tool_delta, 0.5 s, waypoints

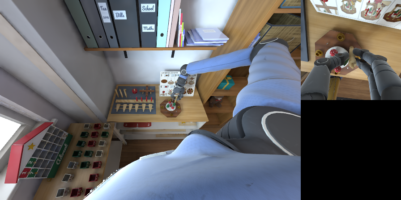R 275 858 662, 0 100 0, 99 0 13, 8, tips 0 -16 177, 15 15 178, -15 14 179. Base. Head -23 53. Camera 981, 0 80 60, 100 0 0

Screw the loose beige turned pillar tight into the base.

R499501500500500500492t500508497i500496498m500495498 B500500500 E501500
